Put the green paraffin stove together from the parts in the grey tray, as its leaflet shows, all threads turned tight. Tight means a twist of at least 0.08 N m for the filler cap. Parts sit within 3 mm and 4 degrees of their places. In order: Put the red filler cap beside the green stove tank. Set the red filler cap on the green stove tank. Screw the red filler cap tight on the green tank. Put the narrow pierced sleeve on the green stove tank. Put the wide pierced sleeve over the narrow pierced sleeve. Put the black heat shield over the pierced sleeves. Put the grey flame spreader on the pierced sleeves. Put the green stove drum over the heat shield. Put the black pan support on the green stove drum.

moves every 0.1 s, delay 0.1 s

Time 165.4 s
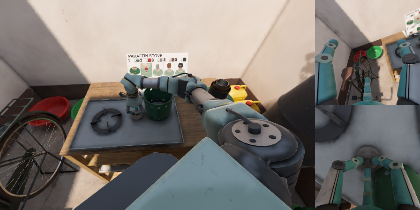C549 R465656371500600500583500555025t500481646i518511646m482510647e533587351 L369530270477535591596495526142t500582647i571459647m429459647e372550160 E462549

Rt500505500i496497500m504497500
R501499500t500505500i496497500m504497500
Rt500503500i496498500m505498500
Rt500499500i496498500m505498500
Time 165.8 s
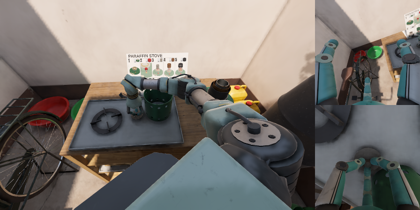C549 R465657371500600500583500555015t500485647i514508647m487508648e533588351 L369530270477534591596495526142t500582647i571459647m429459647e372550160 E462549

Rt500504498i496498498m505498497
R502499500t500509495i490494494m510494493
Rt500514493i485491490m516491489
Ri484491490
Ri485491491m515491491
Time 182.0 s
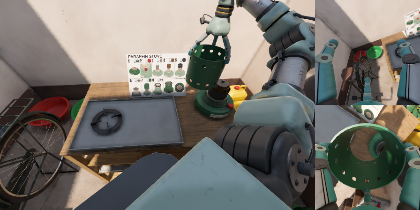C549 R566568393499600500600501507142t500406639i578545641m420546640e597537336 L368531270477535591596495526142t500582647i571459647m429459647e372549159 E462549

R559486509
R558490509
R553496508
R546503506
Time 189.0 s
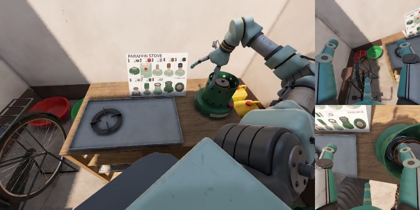C549 R560597391476595519584530454142t500416646i571541646m428541647e611559322 L368530271477535591596495526142t500582647i571459647m429459647e372549160 E462549

R452501488499520513500t500502500i499500500m501500500
R452503488498520513500t500501500
R451504487497520512500i504502498
R451505487496520512500
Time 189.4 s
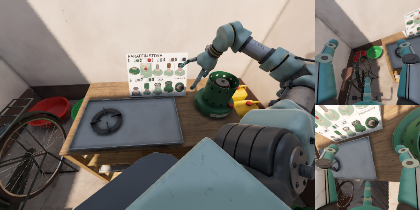C549 R542599387467591524564540435142t500418646i570541647m430541647e611558324 L368530271477535591596495526142t500582647i571459647m429459647e372549160 E462549

R450505488495520511500
R449506488495520511500
R449506488494520510500
R448507487493520510500
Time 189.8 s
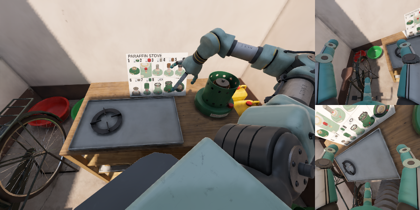C549 R521602383462588527537542417142t500418646i571541646m430541647e606551330 L368530271477535591596495526142t500582647i571459647m429459647e372549160 E462549

R448508487492520509500e471479528
R448509487492520508500e466480529
R448510488491520507500e460484531
R448509488491520507500e454484531
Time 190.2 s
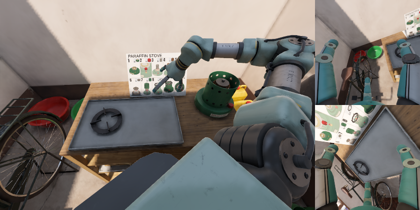C549 R504605379460588528515536408142t500418646i571541646m430541647e594544340 L368530270477535591596495527142t500582647i571459647m429459647e372549160 E462549

R449510488490520506500e450487530
R449511488490520505500e447489528
R450511489489520503500
R450512489489520502500
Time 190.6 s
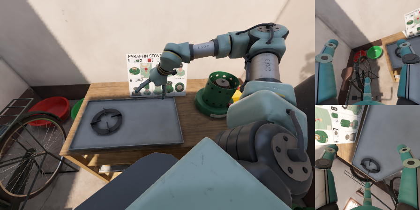C549 R485609375462589526489524404142t500418646i571541646m430541647e575539350 L368530270477535591596495527142t500582647i571459647m429459647e372549160 E462549

R451512489489520501500
R451514489489520501500
R452514490489520500500
R453515490489520499500e437504509
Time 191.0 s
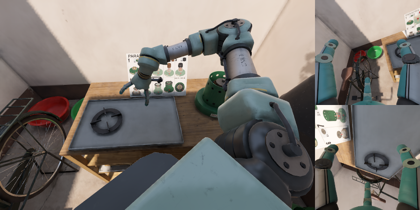C549 R467615371468592522465510407142t500418646i571541646m430541647e554540357 L369530270477535591596495526142t500582647i571459647m429459647e372549160 E462549

R454516490489520497500 Le500499501
R455517490489519497500
R456518490490519496500
R458519491490519495500
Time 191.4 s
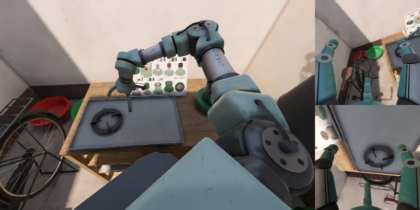C549 R451621367477596516443500418142t500418646i571541646m430541647e532543358 L369530270477534591596495526142t500582647i571459647m429459647e373549159 E462549

R459521491491520494500
R460522492491520494500
R462526492492520494500
R466529493492519494500
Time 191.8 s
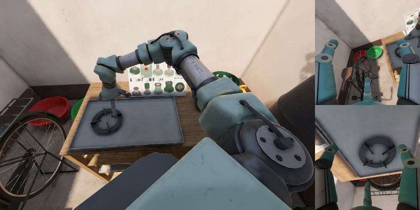C549 R436630364488599508424496435142t500418646i571541646m430541647e510550354 L369530270477535591596495527142t500582647i571459647m429459647e373549159 E462549

R472529494493517494500
R479529495494516494500
R487526497496513494500
R494522498497510495500
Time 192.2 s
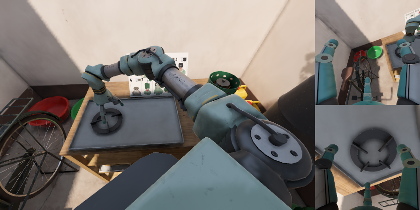C549 R427642362498600502412499453142t500418646i571541646m430541647e494559346 L369530270477535591596495527142t500582647i571459647m429459647e373549159 E462549

R499512499498506498500
R501505499
hold
hold
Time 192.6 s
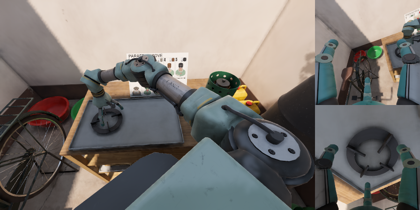C549 R426645362500600500409500458142t500418646i571541646m430541647e491562344 L369530270477534591596495526142t500582647i571459647m429459647e373549159 E462549

hold
hold
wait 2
R503499500
R504499501
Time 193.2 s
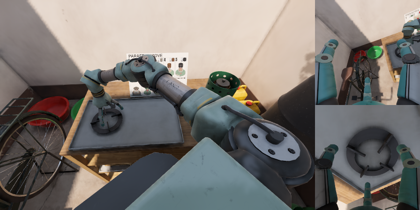C549 R426645362500600500409500458142t500418646i571541646m430541647e491562344 L369530270477535591596495526142t500582647i571459647m429459647e373549159 E462549

R504499502
hold
hold
hold
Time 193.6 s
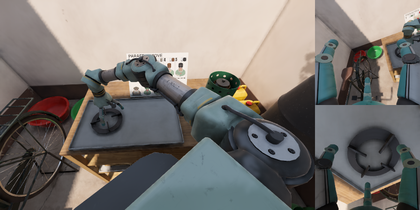C549 R427645363500600500409500458142t500418646i571541646m430541647e491562344 L369530270477535591596495526142t500582647i571459647m429459647e373549159 E462549

R503507501501500499500
R505516502
R505523502
R504521502
R502517500
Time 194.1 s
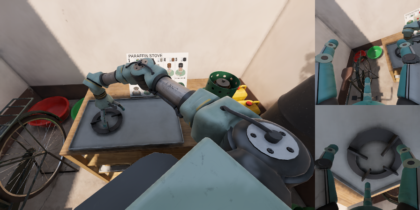C549 R427651364501600501409501458142t500418646i571541646m430541647e490567343 L369530270477535591596495526142t500582647i571459647m429459647e373549159 E462549

R502511499
R502506499
hold
Ri500499501
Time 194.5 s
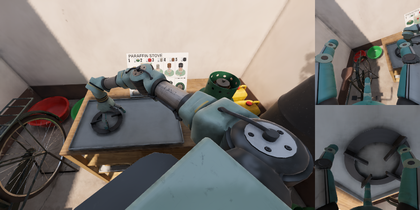C549 R427656364501600500409501458142t500418646i571542646m429541647e489570341 L369530270477535591596495526142t500582647i571459647m429459647e373549159 E462549

hold
Ri499499501
Rt500502500m499499500
Rt500510503
Rt500522507
Rt500522506
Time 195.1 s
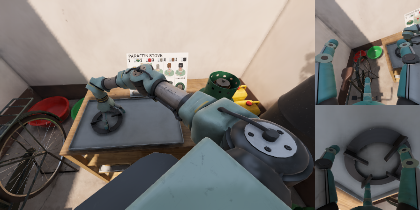C549 R427656364501600501409501458142t500428649i572542647m429541646e489570341 L369530270477534591596495526142t500582647i571459647m429459647e373549159 E462549

Rt500522504
Rt500523503
Rt500523503
Rt500523502
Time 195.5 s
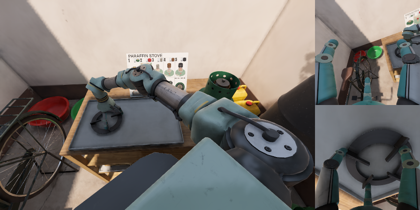C549 R428656364501600501409501458138t500439653i571546646m428545646e489570341 L369530270477534591596495526142t500582647i571459647m429459647e373549159 E462549

Rt500523501
Rt500523501
Rm501494502
hold
hold
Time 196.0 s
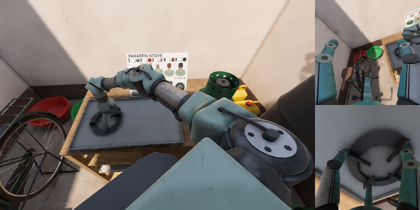C549 R428656364502600501409502458138t500442654i572548645m428548645e489570341 L369530270477535591596495526142t500582647i571459647m429459647e373549159 E462549

hold
R501497499
R502486499499501501500
R504472499
R511458502500502501500
R520451503500502501500
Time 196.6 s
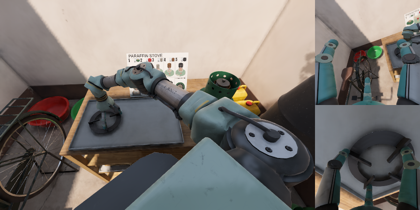C549 R428650364501600501409502458138t500443654i572549645m429549645e492564344 L369530270477535591596495526142t500582647i571459647m429459647e373549159 E462549

R532449505500503501500
R541451506499503500500
R548455508499503500500
R552460509499504499500
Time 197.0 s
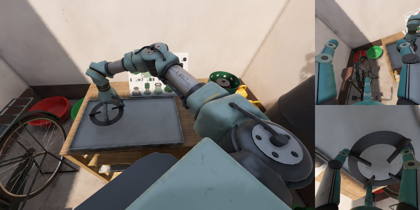C549 R439633366501600501408501461138t500443654i572549645m429549645e507550353 L369530270477534591596495526142t500582647i571459647m429459647e373549159 E462549

R555464510500504499500
R557467510500504499500
R558469511500503500500
R559471511499503500500
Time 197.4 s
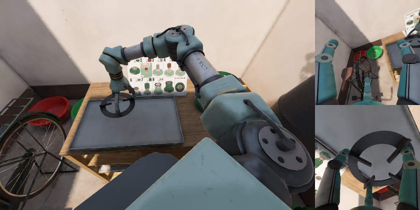C549 R458621369502600502406502466138t500443654i572549645m429549645e528541357 L369530270477534591596495526142t500582647i571459647m429459647e373549159 E462549

R560473511499503500500
R561474510499504499500
R561476510500504499500
R561477510500503499500e551487492
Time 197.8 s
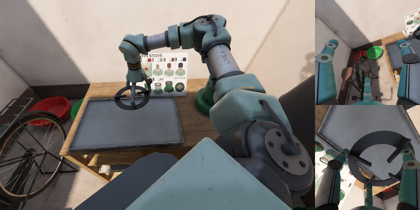C549 R480611374502600501405503470138t500443654i572549645m429549645e548536357 L369530270477534591596495526142t500582647i571459647m429459647e373549159 E462549

R561478511500503500500
R561479511500503500500
R561480511500504499500
R561481511500504499500
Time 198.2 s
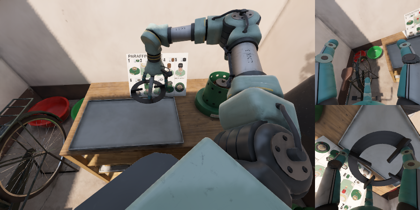C549 R504604379503600501403503474138t500443654i572549645m429549645e568533352 L369531270477534591596495526142t500582647i571459647m429459647e373549159 E462549

R562482511500504499500
R562483511500503499500
R562484511500503499500
R562484511500503499500
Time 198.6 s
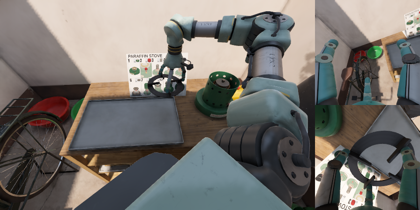C549 R524599382504600501403504478138t500443654i572549645m429549645e585535345 L369530270477535591596495526142t500582647i571459647m429459647e372549159 E462549

R562485511500504500500e533516481
R562486510500504499500e531520481
R563487511500504499500e526517482
R563487511500503499500
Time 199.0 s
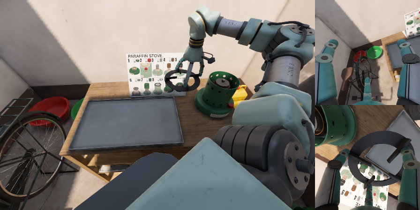C549 R547594387504600501402504482138t500443654i572549645m429549645e597542337 L368530270477535591596495526142t500582647i571459647m429459647e372549159 E462549

R563488512500503499500
R563490511500503499500
R563491511500504499500
R563493511501504499500
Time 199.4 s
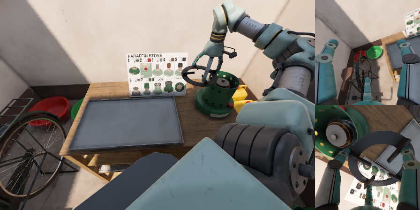C549 R570591392504600501401505486138t500443654i572549645m429549645e604547332 L368530270477535591596495526142t500582647i571459647m429459647e372549159 E462549

R563495511501504499500
R562497511500503499500
R557501510500503498500
R549504508
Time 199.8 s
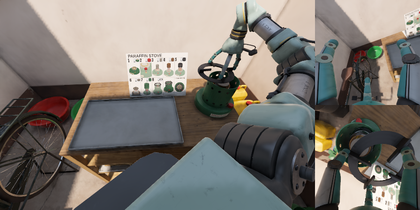C549 R592590396504600500401504491138t500443654i572549645m429549645e606549329 L368530270477535591596495526142t500582647i571459647m429459647e372549159 E462549

R537509506501502498500
R525512504501502499500
R513509501
hold
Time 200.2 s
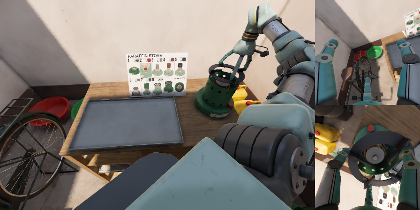C549 R605595399506600500400506493138t500443654i572549645m429549645e606550329 L368530270477535591596495526142t500582647i571459647m429459647e372549159 E462549

hold
hold
hold
hold
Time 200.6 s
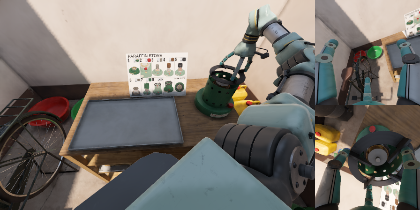C549 R606596399507600501400507494138t500443654i572549645m429549645e606550329 L368530270477535591596495526142t500582647i571459647m429459647e372549159 E462549

hold
R499497497
R498496497
R498496497500500501500
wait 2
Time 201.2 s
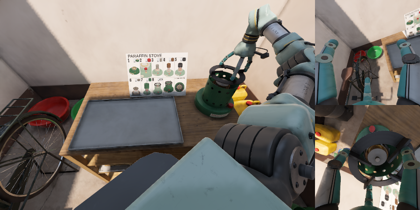C549 R605595398506600501400506494138t500443654i572549645m429549645e606550329 L368530270477535591596495526142t500582647i571459647m429459647e372549159 E462549

hold
R500508499500500501500
R500517500500500502500
R501520499
R500514499
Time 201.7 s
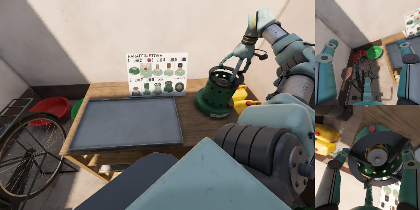C549 R605600399505600500400505493138t500443654i572549645m429549645e606551329 L368530270477535591596495526142t500582647i571459647m429459647e372549159 E462549

R500508498
R499505498
R499503497
R499503498
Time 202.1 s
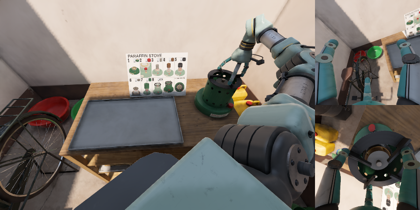C549 R605604399505600501400505494138t500443654i572549645m429549645e607552328 L368530270477535591596495526142t500582647i571459647m429459647e372549159 E462549

hold
hold
hold
Rt500497500i506503496m494503496
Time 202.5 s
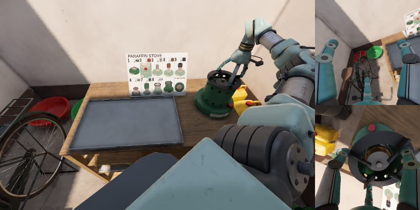C549 R605605399505600501400505493138t500443654i572549645m429549645e607552329 L368530271477535591596495526142t500582647i571459647m429459647e372549160 E462549

R500498498t500496501i514507491m486507491
Ri514507491m486507491
R500499498t500499500i513507489m486507489
Rt500502499i504502496m494503495
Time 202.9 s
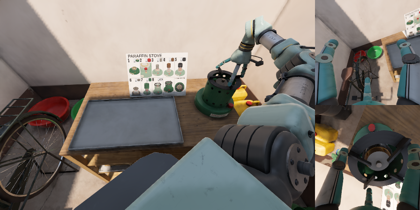C549 R605605399504600501400504493142t500438655i586556636m415556636e607552328 L368530271477535591596495526142t500582647i571459647m429459647e372549159 E462549

Rt500497498i500500499m499501499
Rt500496497i498499502m502499502
R500498498500500499500t500497498i499498502m502498502
Rt500491497i501497501m500496501
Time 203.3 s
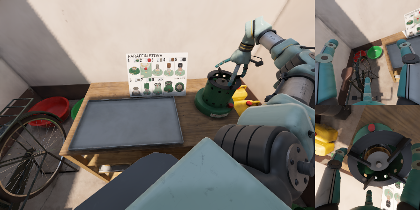C549 R605605399505600501400505494142t500435652i586556635m413556635e607552328 L368530271477535591596495526142t500582647i571459647m429459647e372549159 E462549

Rt500488496i502496500m499496500
Rt500487496m498497500
Rt500491497i502498500m498498500
Rt500494498i501499500
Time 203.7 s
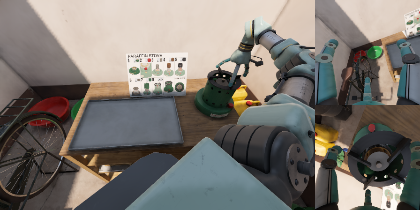C549 R605605399505600500400505494142t500422648i588552635m412552635e607552328 L368530271477535591596495526142t500582647i571459647m429459647e372549159 E462549

R500496498
R500486498t500498499
R500474498501500501500
R501462494505500502500
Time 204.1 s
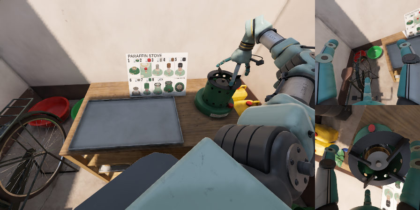C549 R605601399505600501400505493142t500419647i588552635m411552635e607552329 L368530270477535591596495526142t500582647i571459647m429459647e372549159 E462549

R503457487509500503500
R506457473514500505500
R510461461517499506500
R514469450519500507500e531532447
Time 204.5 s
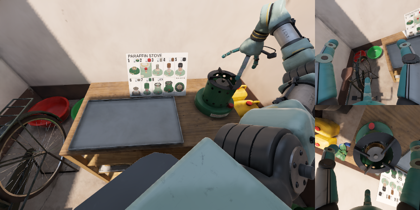C549 R607587392499599516400500493142t500418647i588552635m411552635e614560319 L368530270477535591596495526142t500582647i571459647m429459647e372549159 E462549

R516476444519500506500e530528440
R516483441518500506500e527526434
R515489442518499506500e521528432
R513495447516499506500e514528435
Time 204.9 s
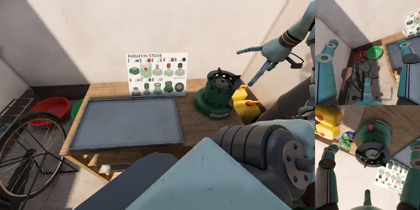C549 R612580373492591539400494493142t500418647i588552635m411551635e623571296 L368530271477535591596495526142t500582647i571459647m429459647e371549160 E462549

R512501454514499506500e508526440
R509506465512499505500e502525451
R507511474509500504500
R504508486506500502500
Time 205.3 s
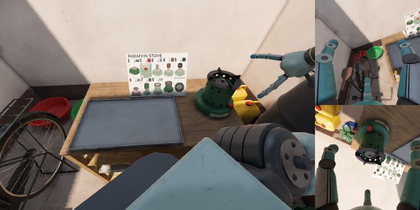C549 R616581360486583554401490491142t500418647i588552635m411551635e625580278 L368530271477535591596495526142t500582647i571459647m429459647e371549160 E462549

hold
R500500499
hold
hold
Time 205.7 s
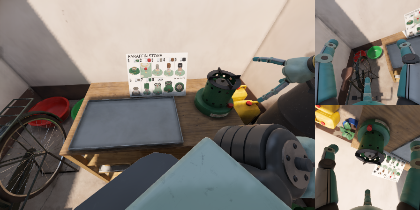C549 R616582358486582556401489490142t500418647i588552635m411551635e624583275 L368530271477535591596495526142t500582647i571459647m429459647e371549160 E462549

hold
R501499498
hold
hold
R501500499
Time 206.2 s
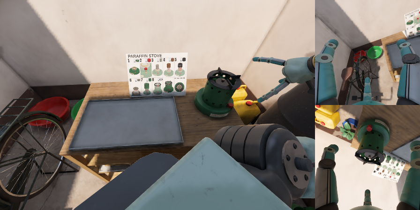C549 R616583358486582556401489490142t500418647i588552635m411551635e624583275 L368530271477535591596495526142t500582647i571459647m429459647e371549160 E462549

hold
hold
hold
hold
hold
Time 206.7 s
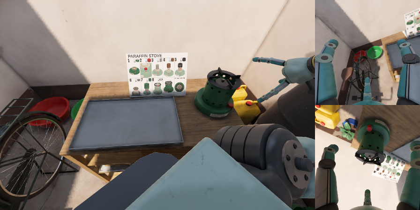C549 R616583358486582556401489490142t500418647i588552635m411551635e624583275 L368530271477535591596495526142t500582647i571459647m429459647e371549160 E462549

hold
hold
hold
hold
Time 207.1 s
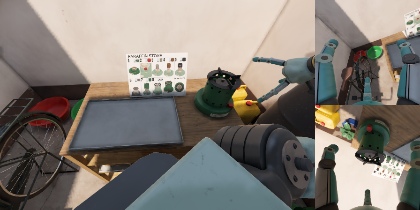C549 R616583358486582556401489490142t500418647i588552635m411551635e624583275 L368530271477535591596495526142t500582647i571459647m429459647e371549160 E462549

hold
hold
hold
hold
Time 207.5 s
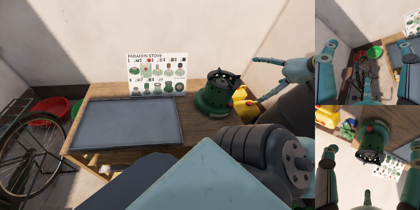C549 R616583358486582556401489490142t500418647i588552635m411551635e624583275 L368530271477535591596495526142t500582647i571459647m429459647e371549160 E462549

done
